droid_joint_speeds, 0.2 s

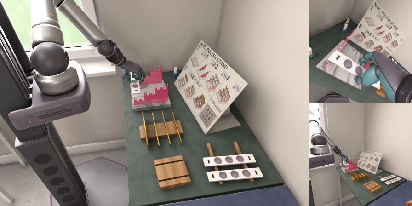R joints -83 56 -46 131 -7 -10 77, 389 163 892, 0 -2 -100, 97 -24 1, 35, tips 15 22 124, 23 72 125, 6 72 125, -10 43 56, -22 42 51. Torso joints 768. Base. Camera 156 -725 1544, 27 70 -67, 93 -38 -3

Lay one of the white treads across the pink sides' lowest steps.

[0.16, 0.36, 0.14, -0.19, 0.06, -0.22, 0.06, 0.79, 0.000, 0.000, 0.000, 0.000, 0.000, 0.000, 0.000, 0.000, 0.000, 0.000, 0.000, 0.000, 0.000, 0.000, 0.000, 0.001, 0.000, 0.000, 0.00]
